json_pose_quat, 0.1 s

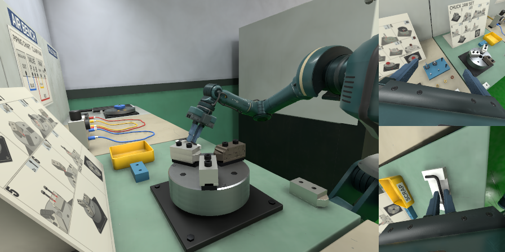R 472 -387 24, 49 12 -86, -84 -21 -51, 12. L 393 318 318, 76 -25 -60, -40 -91 -13, 110. Base. Camera 624 343 263, -19 -95 -24, -98 21 -6
{"right": {"position": [0.472, -0.387, 0.024], "rotation": [0.207, -0.761, 0.593, -0.162], "gripper": 0.012}, "left": {"position": [0.393, 0.318, 0.318], "rotation": [0.033, 0.869, -0.215, 0.444], "gripper": 0.110}, "base": [0.000, 0.000, 0.000]}

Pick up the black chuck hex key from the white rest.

{"right": {"position": [0.473, -0.387, 0.022], "rotation": [0.207, -0.761, 0.592, -0.163]}}
